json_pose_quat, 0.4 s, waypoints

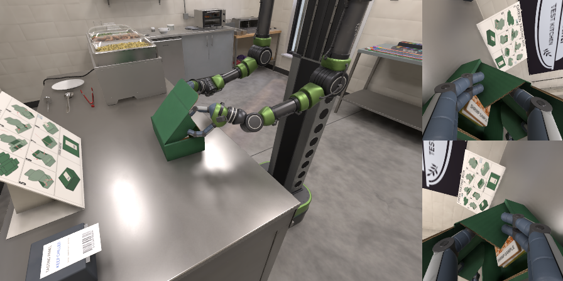R 622 -114 133, 94 23 -27, -13 -47 -88, 30, tips 0 -24 146, 12 23 147, -12 23 146. L 623 107 133, 94 -23 -27, 13 -47 87, 30, tips 0 24 146, 12 -23 147, -12 -23 147. Base. Camera 817 718 537, -34 -73 -60, -90 43 -1
{"right": {"position": [0.622, -0.114, 0.133], "rotation": [0.387, -0.718, 0.343, -0.467], "gripper": 0.030, "thumb": [0.000, -0.024, 0.146], "index": [0.012, 0.023, 0.147], "middle": [-0.012, 0.023, 0.146]}, "left": {"position": [0.623, 0.107, 0.133], "rotation": [0.386, 0.718, 0.343, 0.467], "gripper": 0.030, "thumb": [0.000, 0.024, 0.146], "index": [0.012, -0.023, 0.147], "middle": [-0.012, -0.023, 0.147]}, "base": [0.000, 0.000, 0.000]}

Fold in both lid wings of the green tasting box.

{"right": {"position": [0.622, -0.117, 0.131], "rotation": [0.390, -0.709, 0.340, -0.479], "gripper": 0.015, "thumb": [0.000, -0.022, 0.146], "middle": [-0.012, 0.021, 0.146]}, "left": {"position": [0.623, 0.109, 0.130], "rotation": [0.391, 0.710, 0.340, 0.477], "gripper": 0.015, "thumb": [0.000, 0.020, 0.145], "middle": [-0.012, -0.021, 0.146]}}
